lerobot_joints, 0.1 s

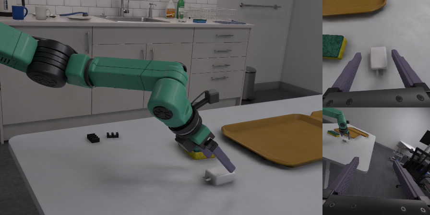R joints -36 13 66 115 -57 84 -92, 300 -353 254, 81 58 -7, 57 -76 31, 80. L joints 58 28 -47 55 -164 67 57, 677 294 53, 57 41 -71, 58 -81 -1, 71. Torso joints 686. Camera 571 -511 426, -4 95 -30, 100 7 6
{"right_j1.pos": -35.7, "right_j2.pos": 13.4, "right_j3.pos": 65.8, "right_j4.pos": 115.0, "right_j5.pos": -56.6, "right_j6.pos": 83.8, "right_j7.pos": -91.8, "right_grip.pos": 100, "left_j1.pos": 57.8, "left_j2.pos": 28.2, "left_j3.pos": -46.9, "left_j4.pos": 55.5, "left_j5.pos": -164.3, "left_j6.pos": 66.7, "left_j7.pos": 57.4, "left_grip.pos": 89, "t1.pos": 686.2}

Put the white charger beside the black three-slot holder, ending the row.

{"right_j1.pos": -35.7, "right_j2.pos": 13.4, "right_j3.pos": 65.7, "right_j4.pos": 115.0, "right_j5.pos": -56.5, "right_j6.pos": 83.9, "right_j7.pos": -91.9, "right_grip.pos": 100, "left_j1.pos": 58.0, "left_j2.pos": 27.3, "left_j3.pos": -47.3, "left_j4.pos": 53.7, "left_j5.pos": -164.2, "left_j6.pos": 65.0, "left_j7.pos": 57.4, "left_grip.pos": 89, "t1.pos": 686.5}
